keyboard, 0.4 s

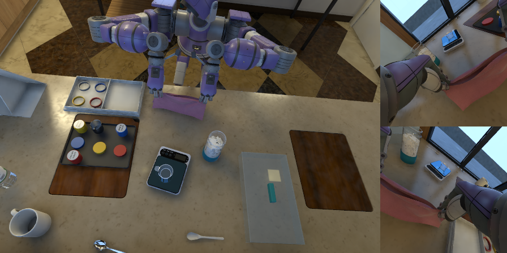R -70 748 588, 0 100 -1, -8 -1 -100, 0, tips 15 35 125, 24 46 124, 6 46 125, -10 43 56. L 125 748 573, 0 100 0, 7 0 100, 0, tips 16 -38 126, 25 -48 125, 7 -47 126, -10 -43 56. Base. Camera 1697, 8 86 50, 100 -9 0

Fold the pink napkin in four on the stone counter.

R> a1 r6 s8 L> a1 r6 s8
